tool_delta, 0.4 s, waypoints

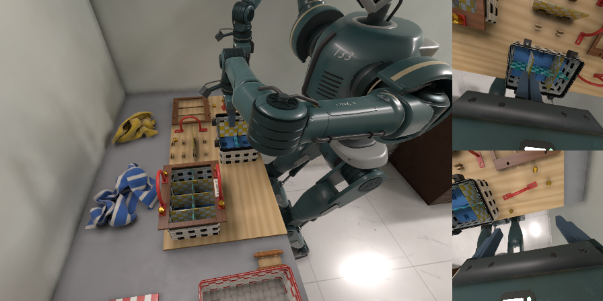R 59 408 850, 0 100 0, -14 0 99, 110. L 19 452 570, 0 100 0, -13 0 99, 2. Base. Camera 614, 0 72 70, 100 0 0

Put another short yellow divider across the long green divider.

L500500535500500500498
